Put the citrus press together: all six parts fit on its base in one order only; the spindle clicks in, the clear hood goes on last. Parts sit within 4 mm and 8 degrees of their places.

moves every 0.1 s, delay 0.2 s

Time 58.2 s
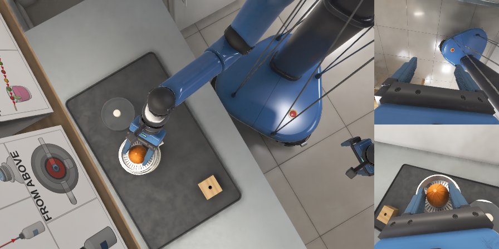C585 R463801252464569437413501550058e540785341 L641829256499600497452502588094e658783334

hold
hold
R500500500501500500510
R500500500501500500506
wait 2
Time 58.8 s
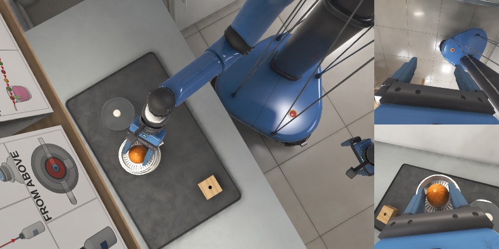C585 R463801252464569437413500550058e540785341 L641829256499600497452502588094e658783334

hold
hold
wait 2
R502488504
R504475508499500500478
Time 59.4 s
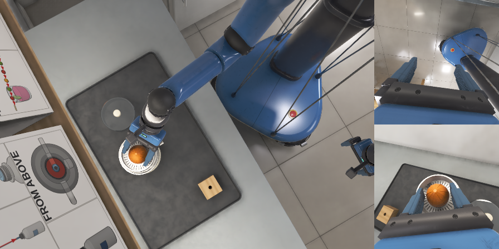C585 R463801252464569437413500550064e540785341 L641829256499600497452502588094e658783334

R503469516499501500500
R498471523500503500500
R488484532500507501500
R478502539499510501500
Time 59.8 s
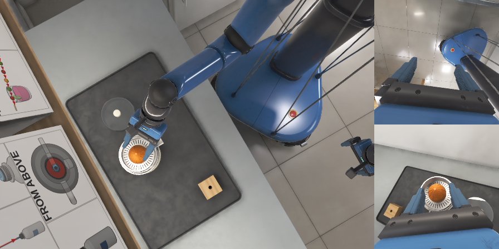C585 R464790257463569437414500551053e540785341 L641829256499600497452502588094e658783334

R476519539499510501500
R478530536500509500500
R480536533500508500500
R482537530499507501500
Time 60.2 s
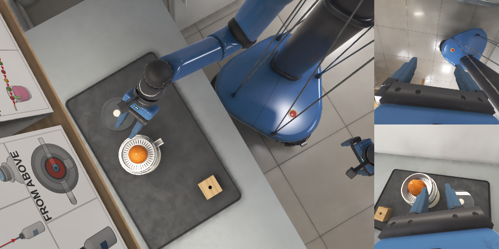C585 R455793273455568442421500562042e542786346 L641829256499600497452502588094e658783334

R485533525499507501500
R488526521500506501500
R492518515500504501500
R495511509500503500500
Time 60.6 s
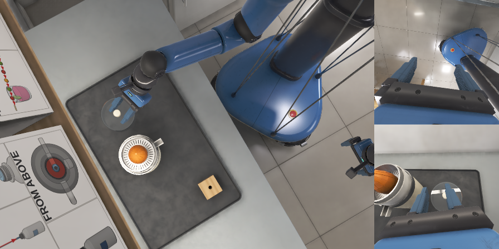C585 R447808285448567446428501570042e546787352 L641829256499600497452502588094e658783334

R498506504
R499503502
hold
hold
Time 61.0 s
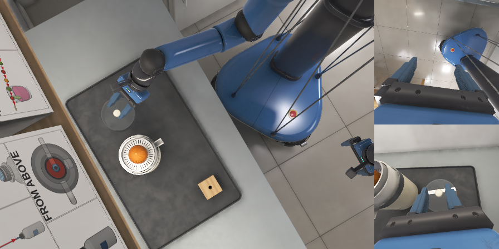C585 R445813288446566448431501572042e548788353 L641829256499600497452502588094e658783334

hold
R497508498
R495516496
R494518495
R495517496
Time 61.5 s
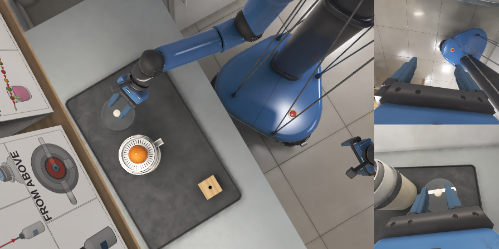C585 R444815288446567448431500572042e547788353 L641829256499600497452502588094e658783334

R496514497
R498510498
R499505499
hold
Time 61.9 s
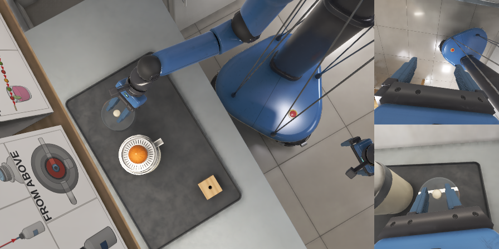C585 R442823286446567448431501572042e546787352 L641829256499600497452502588094e658783334

R500499500500500501470
hold
hold
hold
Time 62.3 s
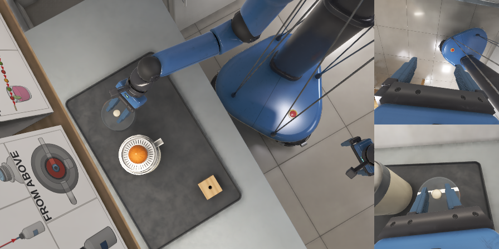C585 R442823286446566448431500572042e545787352 L641829256499600497452502588094e658783334

R500500500
hold
R500498500
R500487500
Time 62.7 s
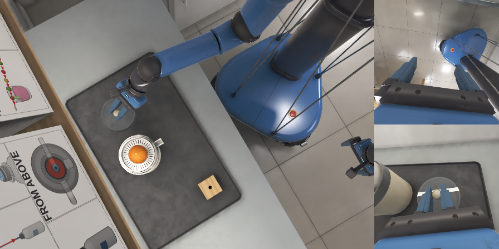C585 R442823286446566448431500572022e546787352 L641829256499600497452502588094e658783334

R500476500
R500474500
R500478500
R500487500
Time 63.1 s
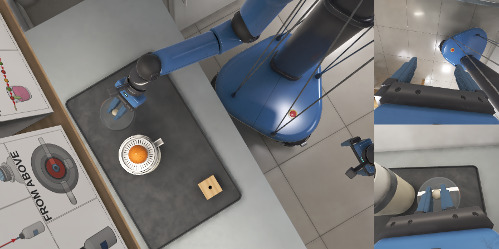C585 R442817286446566448431500572022e545787352 L641829256499600497452502588094e658783334

hold
hold
hold
hold
R502487498500499500500
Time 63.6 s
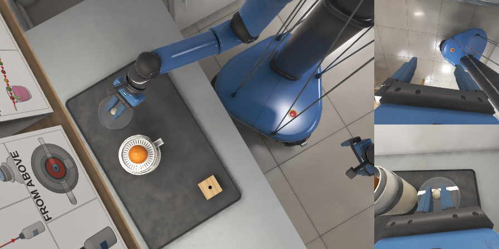C585 R442812286446566448431500572022e545787351 L641829256499600497452502588094e658783334

R503472496500497500500
R503461494501496500500
R503454493500495500500
R504450493500495500500
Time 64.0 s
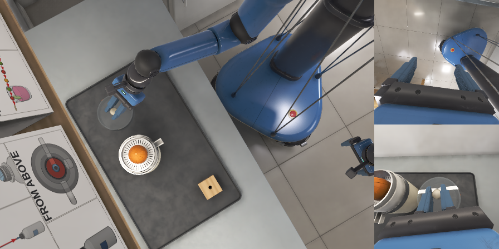C585 R443804285447566447429500570022e543787351 L641829256499600497452502588094e658783334

R505450492500495500500
R507451488500494499500
R510455483500493499500
R516470472500492500500
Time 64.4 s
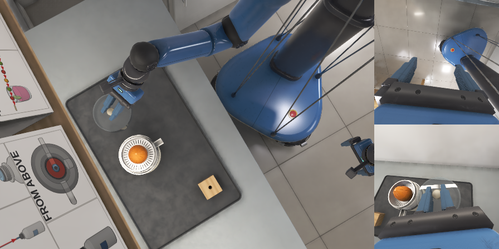C585 R445783281451566443424499565022e536785347 L641829256499600497452502588094e658783334

R522487461500491500500
R525497457500493500500
R524501457499495500500
R521503464499496500500
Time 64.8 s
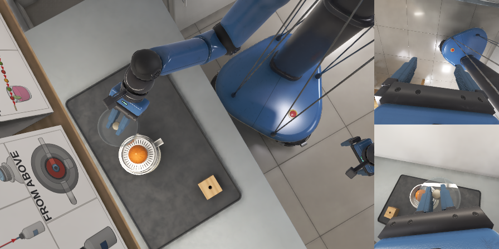C585 R453772268459567438417500555022e530782340 L641829256499600497452502588094e658783334

R517503473500497500500
R511501482500498500500
R506500490
R503500495500499500500
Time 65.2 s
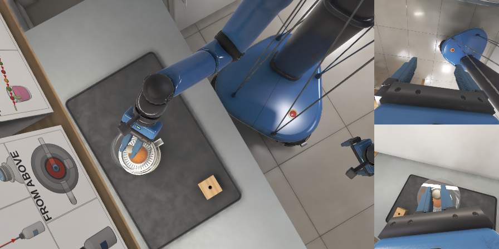C585 R462773253462567436414500551022e532782335 L641829256499600497452502588094e658783334

R502500497
hold
hold
hold
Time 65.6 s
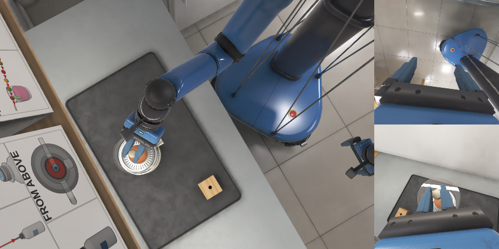C585 R463774251463567436413500550022e532781333 L641829256499600497452502588094e658783334

R500510501
R500520501499500500500
R500521501
R500518501
R500515500
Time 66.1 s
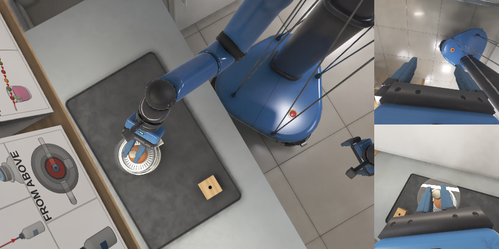C585 R463778251463566435413500550022e534782335 L641829256499600497452502588094e658783334

R500512500500500500509
R501509500
R501507500
hold
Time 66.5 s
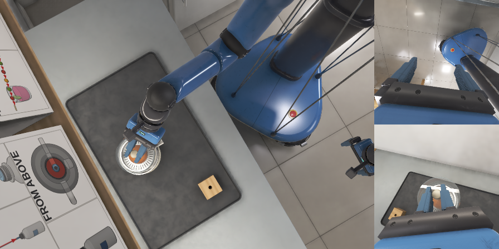C585 R463785251463566435413500550022e537784338 L641829256499600497452502588094e658783334

R500501501
hold
R500500500500500500500
hold
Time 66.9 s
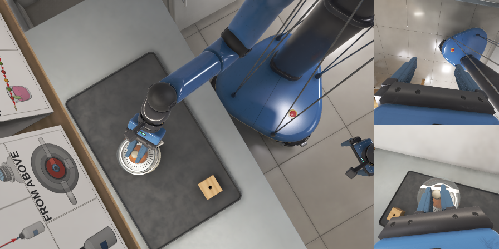C585 R463787251463566435413500550022e537784338 L641829256499600497452502588094e658783334

hold
hold
R500500500500500500515
hold
hold
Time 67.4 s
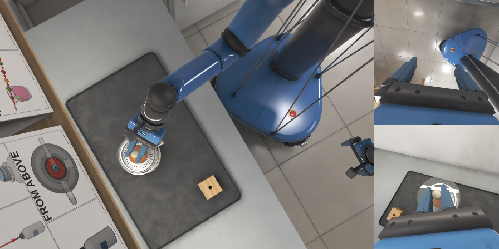C585 R463787251463566435413500550023e537784338 L641829256499600497452502588094e658783334

hold
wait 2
R502488504
R506476510500500500532
R513474521500501500500
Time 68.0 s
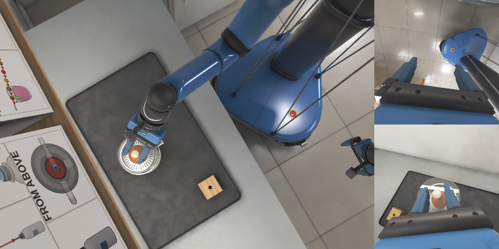C585 R464787252463566435413500550038e537784339 L641829256499600497452502588094e658783334

R519477532500502500500
R523480539500503500500
R525484541500503500500
R523488537500502500500
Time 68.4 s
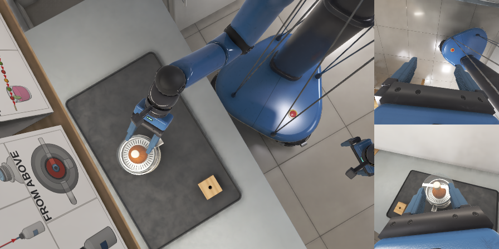C585 R469776262461566436414500552065e539785341 L641829256499600497452502588094e658783334

R518490531500502500500
R512493522
R508496513501501499500
R504499506
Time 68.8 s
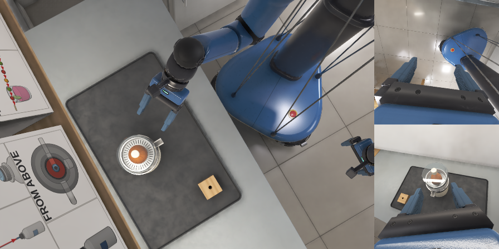C585 R478770278458565437416500555070e547787350 L641829256499600497452502588094e658783334

hold
hold
hold
hold
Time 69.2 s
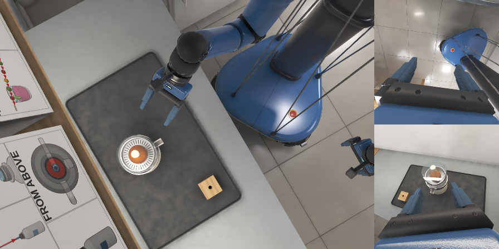C585 R480770280459566438417500555070e549788351 L641829256499600497452502588094e658783334

hold
hold
hold
hold
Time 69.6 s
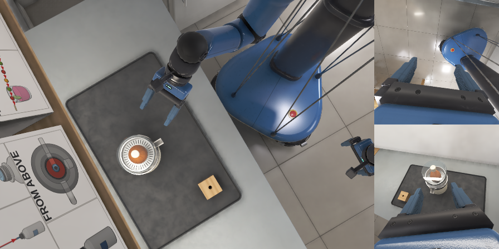C585 R480770280459566438417500555070e549788351 L641829256499600497452502588094e658783334

hold
hold
hold
hold
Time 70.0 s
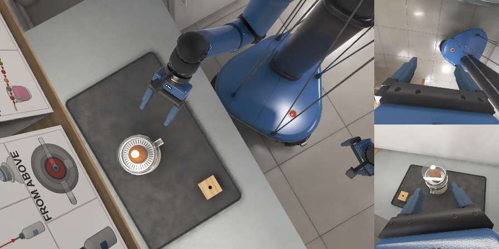C585 R480770280459566438417500555070e549788351 L641829256499600497452502588094e658783334

done
